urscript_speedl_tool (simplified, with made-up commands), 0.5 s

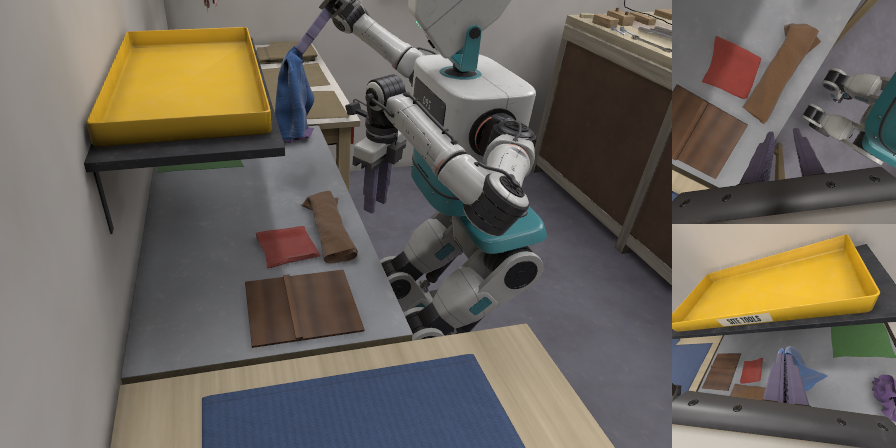R -81 374 1327, -60 69 -41, -19 37 91, 3. L 95 614 993, -2 100 9, 62 -6 78, 34. Base. Camera 756, 1 56 83, 100 -1 0

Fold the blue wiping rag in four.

right: speedl(in_tool([0.007, -0.005, -0.010, 0.01, 0.00, 0.01]), a=5)
right: rq_move(252)
left: speedl(in_tool([0.000, 0.000, 0.000, 0.00, 0.00, 0.00]), a=5)
left: rq_move(187)
set_base([0.000, 0.000, 0.000])
